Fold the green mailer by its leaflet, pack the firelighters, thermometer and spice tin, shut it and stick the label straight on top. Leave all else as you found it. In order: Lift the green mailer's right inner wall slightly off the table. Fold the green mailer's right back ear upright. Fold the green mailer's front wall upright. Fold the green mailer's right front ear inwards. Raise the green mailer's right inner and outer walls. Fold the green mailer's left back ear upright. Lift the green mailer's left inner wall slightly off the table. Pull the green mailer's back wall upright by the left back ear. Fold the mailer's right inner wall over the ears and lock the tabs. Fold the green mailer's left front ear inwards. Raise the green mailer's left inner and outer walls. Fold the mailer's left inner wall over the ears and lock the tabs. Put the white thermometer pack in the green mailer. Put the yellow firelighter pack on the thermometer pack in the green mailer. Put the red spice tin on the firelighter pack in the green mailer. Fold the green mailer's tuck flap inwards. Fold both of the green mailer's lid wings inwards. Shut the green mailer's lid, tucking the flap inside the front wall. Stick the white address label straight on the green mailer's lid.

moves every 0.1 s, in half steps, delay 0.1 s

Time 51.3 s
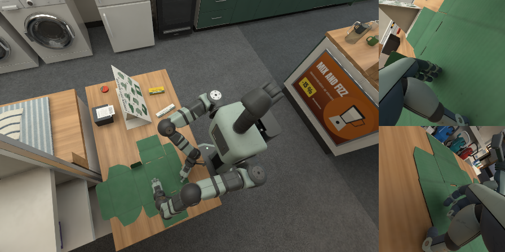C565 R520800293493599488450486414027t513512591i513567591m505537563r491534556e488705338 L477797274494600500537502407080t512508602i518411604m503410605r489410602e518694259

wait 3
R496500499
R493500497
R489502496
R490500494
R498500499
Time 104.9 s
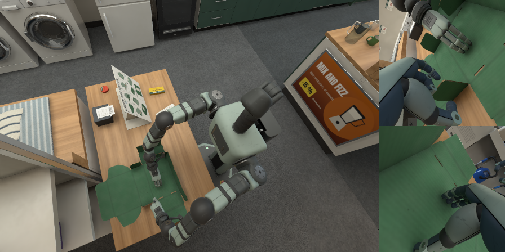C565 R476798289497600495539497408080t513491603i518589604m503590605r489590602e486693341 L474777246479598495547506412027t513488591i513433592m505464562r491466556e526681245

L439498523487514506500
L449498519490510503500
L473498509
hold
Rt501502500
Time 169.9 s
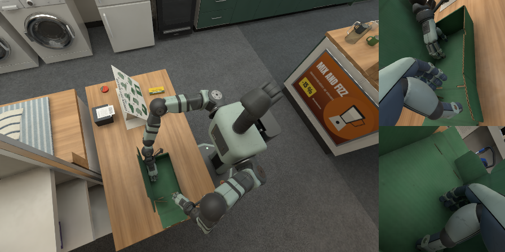C565 R471797296497600497531498405070t512497604i518580606m504579605r489581602e478695361 L511772258503600510581503442043t513489605i518433605m503433605r489432602e533663248

Rm499504501 L467496496493530519500
Ri499503499m499505500 L465498495493530517500
Rt501502500 L467498496493530517500
Rm499506501 L468496494493532517500
Ri499504499m499507501 L468496494493530517500
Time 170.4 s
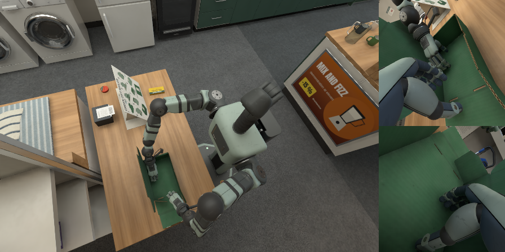C565 R471797296497600497531498405070t512496605i518579605m503579605r489581602e478694361 L503771257490599505563510423043t513489605i518433605m503433605r489432602e532665248

Rt501503500 L464502494494526515500
R501528507i500501500 L460508493495522513500
Ri501499501m499508502 L451524493499514508500
Ri501498501 L449542493
R501530507t501505501m499509501 L464562494500500500500
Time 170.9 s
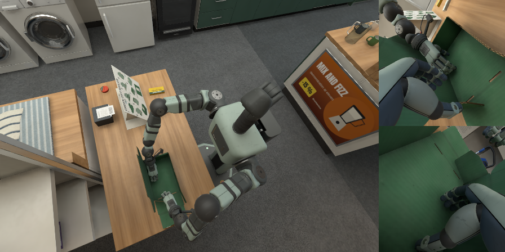C565 R471797296496600497531498405072t513496604i518583605m504579604r489581602e478694360 L491774255479598504543513410043t513489605i518433605m503433605r489432602e529674245

Rt500505501 L481570499
Ri500498500m498510501 L491548512
Rt500506501 L492520525
Ri500497500m498511501 L489504532
Rm498512502 L488504534
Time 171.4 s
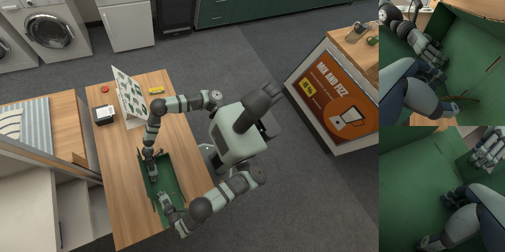C565 R471797296496600497531498405072t513496604i518582605m504579604r489581602e478694360 L487785257479598504543513411043t513489605i518433605m503433605r489432602e526683245

Rt500507502i500497501 L489504532
R501530507 L491504529
Rm497512501 L493502519
Rm497513501 L497494507
L505466493
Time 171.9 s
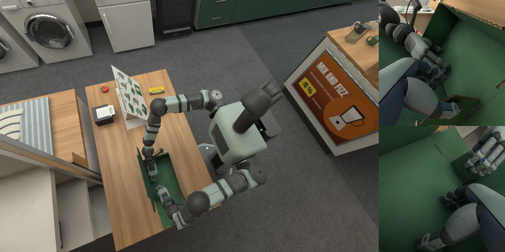C565 R471797296496600497531498405070t513497605i518580606m504580605r489581602e478694361 L485786265479598503543512411043t513489605i518433605m503433605r489432602e523682250

Rm497513500 L513440484500498500500
R502530505t500506500i499500500 L522440483501492496500
Rt500503500i500499500m499504500 L531460487504484491500
Rt500507501i500496500m500499500 L537480489506476485500
Rt501509501m500498500 L540494490507470483500
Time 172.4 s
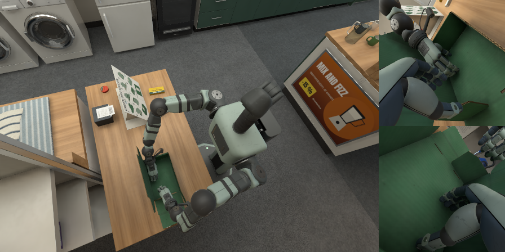C565 R471797296496600497531498405070t512498605i517580606m503580605r489581602e478694361 L490774263481598503549512413043t513489605i518433605m503433605r489432602e527671250

Rt500507501i500497500m500500501 L546498493507468481500
R501528507t500506501i500499501 L545498494507468481500
Rt500506501i500500501 L544500492507468481500
Rt500505500m500502500 L544502492507468483500
R501530507t500504500i500501500 L546502493507468483500
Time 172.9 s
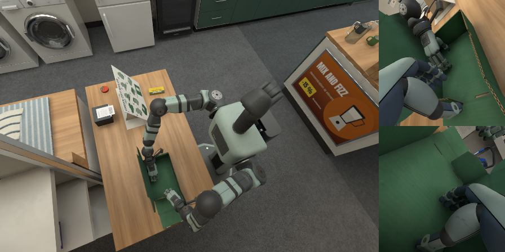C565 R471797296497600496531498405070t513496604i518579606m504579605r489581602e478695361 L502773261496600507573508432043t513489605i518433605m503433605r489432602e531665249

Rt500503500 L549500491507468481500
L547500491507468481500
L542502491507470483500
L526502493504482489500
Rt500502501
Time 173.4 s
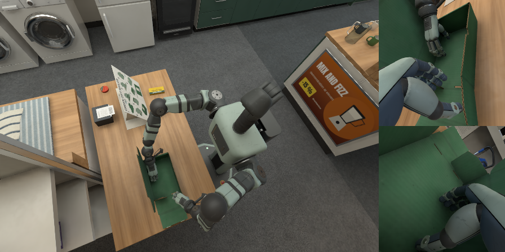C565 R471797296497600496531498405070t513496604i518579606m504580605r489581602e478695361 L516773260509599514591498458043t513489605i518433605m503433605r489432602e535662246

Ri500501500
L498500499
L500506500499500502500
L499530497495494507500e486532488
L497558497492490514500
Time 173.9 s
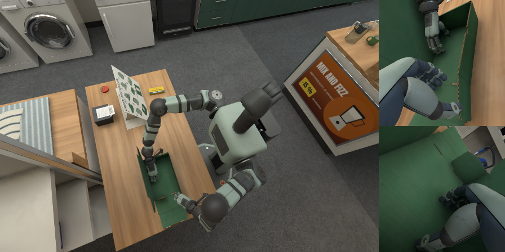C565 R471797296497600497531498405071t513496604i518579606m504580605r489581602e478695360 L516774259508599514591498459043t513489605i518433605m503433605r489432602e534664245

L495572496491488518500
L491570494490486520500
L474542490494494515500
L455518488496504509500
L451504493498516506500
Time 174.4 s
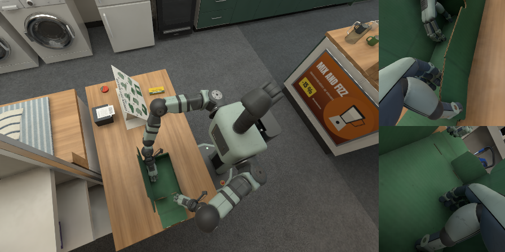C565 R471797296497600497531498405071t513496604i518579606m504580605r489581602e478695361 L513788258494600508594508467043t513489605i518433605m503433605r489432602e531680238

L457500500500524504500t499499500
L464500505501532503500
L470500512502538501500
L474502516503540499500t499497500
L477502519505540498500
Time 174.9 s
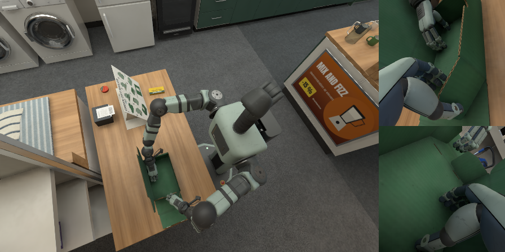C565 R471797296497600496531498405071t513496604i518579606m504580605r489581602e478695361 L502789258493599510581511443045t513490605i518433605m503433605r489432602e528681242

L479502520506540496500
L478502522506540496500t500497500
L473502535508538490500
L469504546511532483500
L470504553509518482500
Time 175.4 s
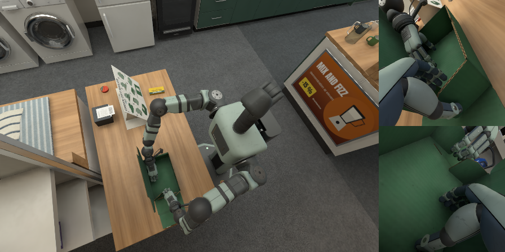C565 R471797296497600496531498405071t513496604i518579606m504580605r489581602e478695361 L496789266504599516557511418043t512489605i518433605m503433605r489432602e524686246

L480506556507506483500t501498500
L494506558504500489500t501498499
L506506556503500493500
L520504553502500494500
L528502548t501498500
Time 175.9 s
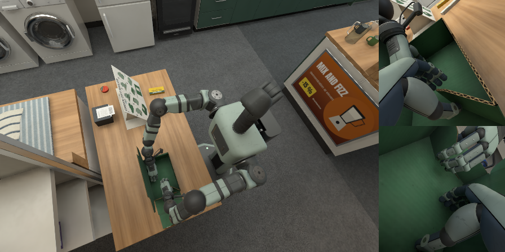C565 R471797296497600497531498405071t513496604i518579606m504580605r489581602e478695361 L494790279516597521553509416042t512488604i518433605m503433605r489432602e521688252

L519500529
L504500506499500502500
L482494480498500506500
L467486459496500511500t501500501
L464474449496500516500
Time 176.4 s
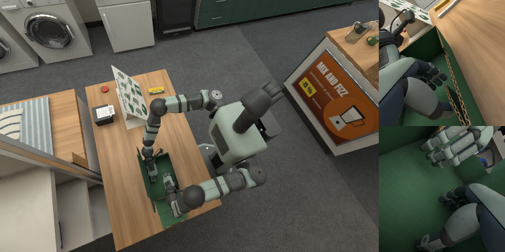C565 R471797296497600497531498405071t513496604i518579606m504580605r489581602e478695360 L496790284515597520553509416041t512487604i518433605m503433605r489432602e520686256

L470466447495500517500t501501500
L480456453493500519500t500501500
L489450457493500519500
L498444462493500517500
L504446467494500515500
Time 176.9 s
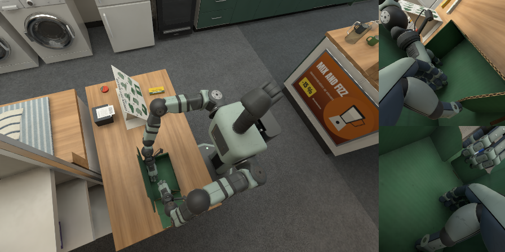C565 R471797296497600497531498405071t513496604i518579606m504580605r489581602e478695360 L489779271498599514551513415042t513488605i518433605m503433605r489432602e525675251

L504464478
L501488492499500504500
hold
L498502499
hold
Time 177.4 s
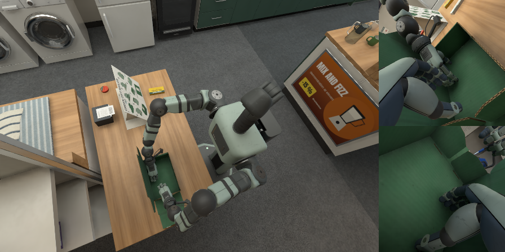C565 R471797296497600497531498405071t513496604i518579606m504580605r489581602e478695361 L490772267492599512550514415042t513488605i518433605m503433605r489432602e527671251

hold
L499502497
L497504497
hold
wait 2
L522500466503502503500
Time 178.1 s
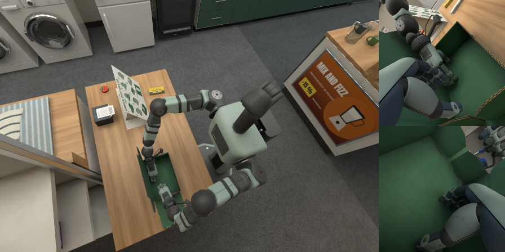C565 R471797296497600497531498405071t513496604i518579606m504580605r489581602e478695360 L490773267493599512550514415042t513488605i518433605m503433605r489432602e527671250

L544502434505504504500e519512454
L555502416504504506500
L555504416504506506500
L554502418504506506500
L552506418504506506500
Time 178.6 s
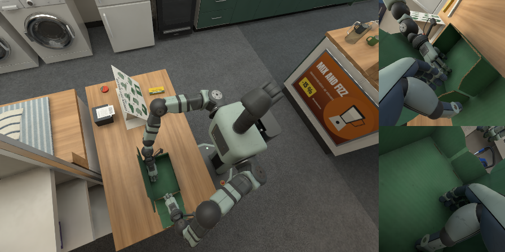C565 R471797296497600497531498405071t513496604i518579606m504580605r489581602e478695361 L501773250488598515546519413042t513488605i518433605m503433605r489432602e534675236

L546520422504506506500e552532430
L540536428504506506500e552550430
L530552436504506506500e546568439
L520564450505506504500e545578447
L510578476505502504500e533590461
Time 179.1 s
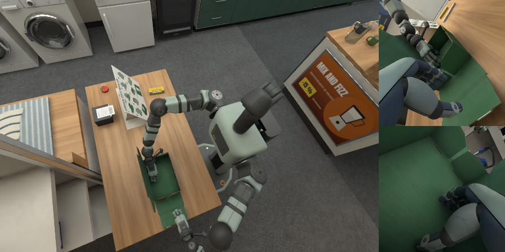C565 R471797296497600496531498405071t513496604i518579606m504580605r489581602e478695361 L512779233484597519541524412042t513488605i518433605m503433605r489432602e545685222

L499576502507500505500e516586481
L489540528509500504500
L481494542511500504500
L480454546507500505500
L484434541504500501500
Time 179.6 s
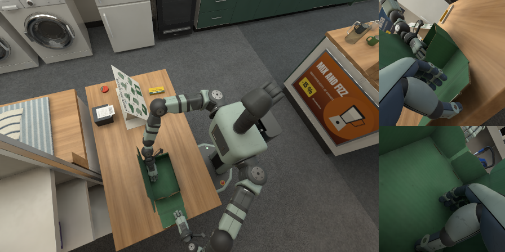C565 R471797296497600496531497405071t513496604i518579606m504580605r489581602e478695361 L511790235480594527538533414043t513489605i518433605m503433605r489432602e548697218

L482428545500500500500
L478434549494500498500
L475442557488500493500
L475450563484500491500
L472458571482500491500
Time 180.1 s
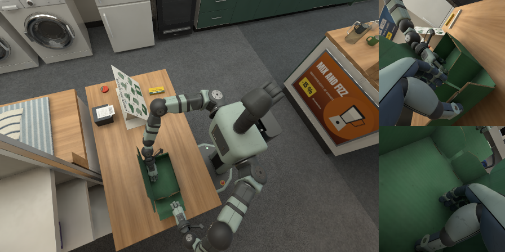C565 R471797296497600496531497405071t513496604i518579606m504580605r489581602e478695361 L506775246481595524539529413044t513490605i518433605m503433605r489432602e542679226

L470466574482500491500t499497499
L469476578482498491500
L470486576482498491500
L474498565t499497500
L478506554496500499500
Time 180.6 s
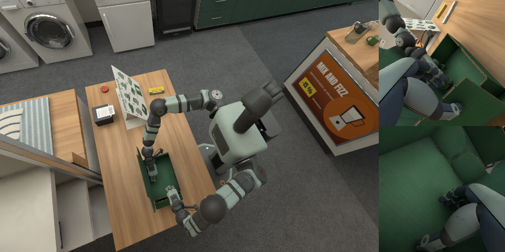C565 R471797296497600496531498405071t513496604i518579606m504580605r489581602e478695360 L499767265489599507542511410044t513489604i518433605m503433605r489432602e533662248

L481512546t500497500
L480514544
L482522540498500499500
L484530535496500499500
L488542530491500496500t500500501
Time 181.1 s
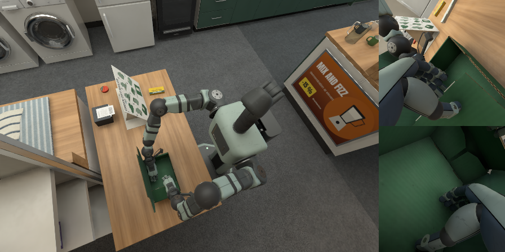C565 R471797296497600497531498405071t513496604i518579606m504580605r489581602e478695360 L494770279491599504542508410041t513487604i518433605m503433605r489432602e527664259

L489546528487500495500t500500501
L485534537
L480514546
L482480540
L490456526e522462504
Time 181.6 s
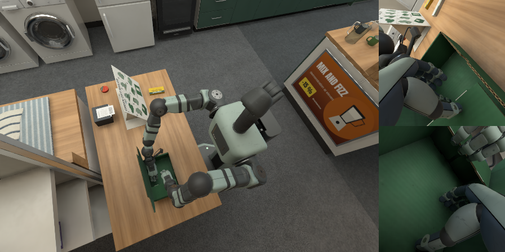C565 R471797296497600497531498405071t513496604i518579606m504580605r489581602e478695360 L491777287493600498542501409043t512488605i518433605m503433605r489432602e523668267

L496464511e522468489
Lt500500499
L499498497501500498500t500501500
hold
Lt500501500
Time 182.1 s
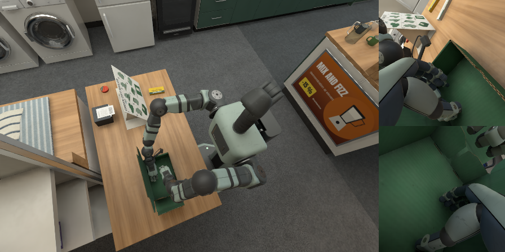C565 R471797296497600497531498405071t513496604i518579606m504580605r489581602e478695360 L489771291493600498542501409042t512487604i518433605m503433605r489432602e526662267

L500498494t500502500i500498500m500499500r500499500
L508480475t500505500i500495500m500495500r500495500
L516460455t500508500i500492500m500492500r500492500
L519450443i500493500
L519450436502500501500
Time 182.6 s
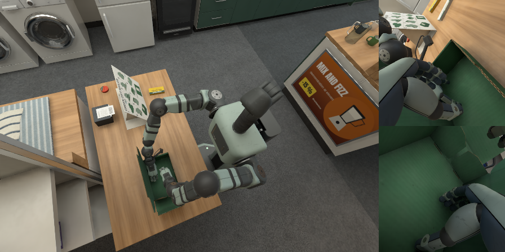C565 R471797296497600497531498405071t513496604i518579606m504580605r489581602e478694360 L491767286494600498542501409052t512493605i518428605m503428605r489428602e529659265

L510464420509504506500
L503476402518508509500
R501532507 L502486393522510511500
L506490393521506513500
L514494400521492513500
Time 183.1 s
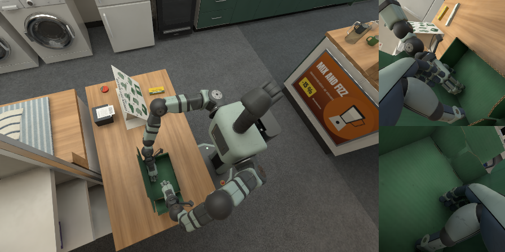C565 R471797296497600497531498405071t513496604i518579606m504580605r489581602e478695360 L494757265488599509538513408059t512497605i518424605m503425605r489424602e538657246

L521496405521478513500
L523498410521472513500
L524500413522470511500
L524508419522472511500
L520520428521476513500
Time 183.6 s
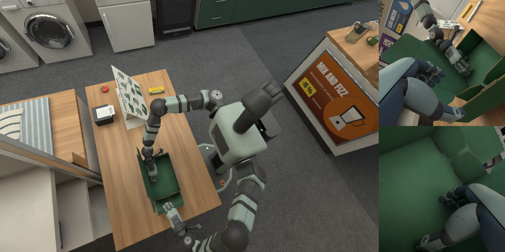C565 R471797296497600496531498405071t513496604i518579606m504580605r489581602e478695361 L500756238472593525551536422059t512497605i518424605m503425605r489424602e557670220

L514550449524484516500
L509578471526492521500e543636446
L507584483522498520500e547642458
L505572487519498518500e541626478
R503530510 L503562493516498515500e527616496
